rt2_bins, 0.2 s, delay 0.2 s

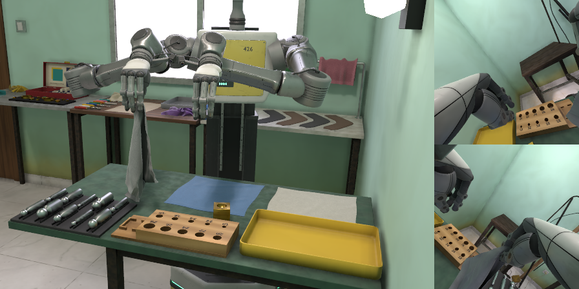R 638 -307 1075, 30 -4 -95, 94 -12 30, 0, tips 17 43 135, 26 55 136, 6 51 135, -11 51 132. L 693 -133 1071, 30 -3 -95, -95 5 -30, 5, tips 17 -39 134, 26 -60 137, 7 -60 135, -11 -61 132. Base. Camera 1780 -116 1303, -96 3 -28, 2 100 2

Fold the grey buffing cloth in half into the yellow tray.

0 127 126 133 128 128 138 255 128 128 128 128 128 128 128 128 128 128 128 128 129 132 124 115 132 124 155 128 128 128 127 128 128 128 126 128 128 128 128 128 128 128
